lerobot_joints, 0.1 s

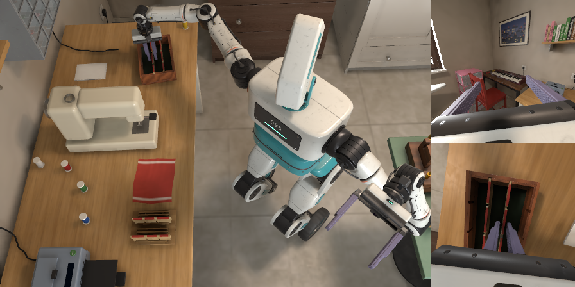R joints 75 112 -91 58 -76 80 -111, 105 -791 1, 1 0 -100, 82 -57 0, 20. L joints -11 58 87 144 -96 82 30, 345 423 397, 100 1 -7, 2 -99 13, 128. Torso joints 257. Base. Camera 782 441 1463, -33 -39 -86, -72 69 -5
{"right_j1.pos": 74.8, "right_j2.pos": 112.5, "right_j3.pos": -91.5, "right_j4.pos": 58.0, "right_j5.pos": -76.4, "right_j6.pos": 79.8, "right_j7.pos": -111.1, "right_grip.pos": 15, "left_j1.pos": -10.9, "left_j2.pos": 58.4, "left_j3.pos": 87.0, "left_j4.pos": 143.8, "left_j5.pos": -95.5, "left_j6.pos": 82.1, "left_j7.pos": 30.2, "left_grip.pos": 100, "t1.pos": 256.8, "forward.pos": 0.0, "left.pos": 0.0, "turn_left.pos": 0.0}

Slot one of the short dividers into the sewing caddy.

{"right_j1.pos": 72.8, "right_j2.pos": 113.3, "right_j3.pos": -86.2, "right_j4.pos": 58.3, "right_j5.pos": -77.6, "right_j6.pos": 83.1, "right_j7.pos": -110.9, "right_grip.pos": 15, "left_j1.pos": -10.9, "left_j2.pos": 58.3, "left_j3.pos": 87.0, "left_j4.pos": 143.8, "left_j5.pos": -95.5, "left_j6.pos": 82.1, "left_j7.pos": 30.1, "left_grip.pos": 100, "t1.pos": 256.8, "forward.pos": 0.0, "left.pos": 0.0, "turn_left.pos": 0.0}
